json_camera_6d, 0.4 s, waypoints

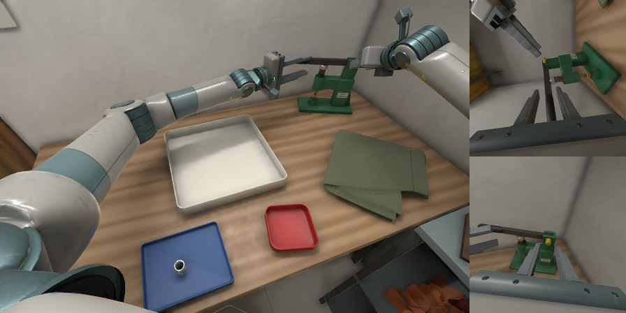R 412 -297 713, 7 -27 96, 100 6 -5, 40. L 245 -319 763, 87 -37 33, 0 68 74, 44. Base. Head 22 47. Camera 537, 0 -68 -74
{"right": {"position": [0.412, -0.297, 0.713], "rotation": [0.047, -0.962, -0.270, 0.997, 0.064, -0.054], "gripper": 0.040}, "left": {"position": [0.245, -0.319, 0.763], "rotation": [0.496, 0.638, -0.589, 0.003, 0.677, 0.736], "gripper": 0.044}, "base": [0.000, 0.000, 0.000], "head": [0.388, 0.820]}

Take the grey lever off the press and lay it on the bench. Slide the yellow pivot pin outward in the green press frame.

{"right": {"position": [0.416, -0.309, 0.757], "rotation": [0.041, -0.961, -0.275, 0.997, 0.059, -0.058], "gripper": 0.040}, "left": {"position": [0.285, -0.335, 0.779], "rotation": [0.488, 0.640, -0.593, 0.002, 0.679, 0.734], "gripper": 0.044}, "base": [0.000, 0.000, 0.000], "head": [0.388, 0.820]}
